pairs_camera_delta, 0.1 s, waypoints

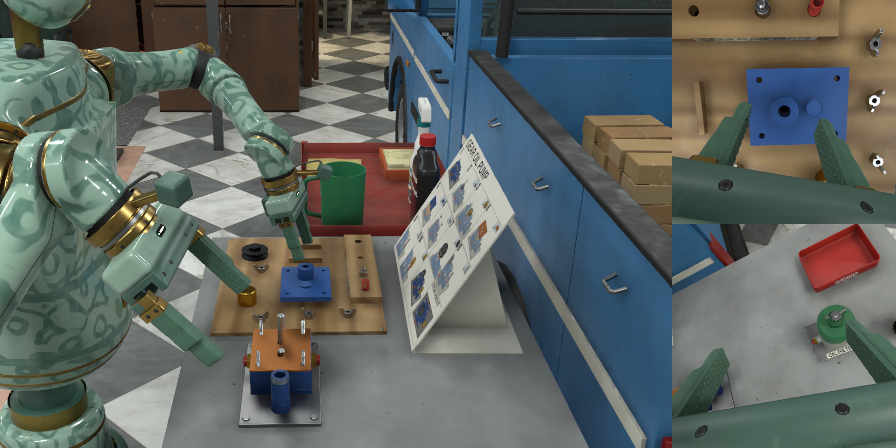R -114 91 826, 67 68 30, -12 50 -86, 110. L -65 42 1574, 27 89 37, -20 43 -88, 60. Base. Camera 763, 1 -92 -40

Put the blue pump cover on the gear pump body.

R: position x=+0 y=+0 z=+0 | L: position x=-1 y=+11 z=+5 rotation rx=-1.8 ry=-3.3 rz=-2.1 | base forward=+0 left=+0 turn_left=+0.0
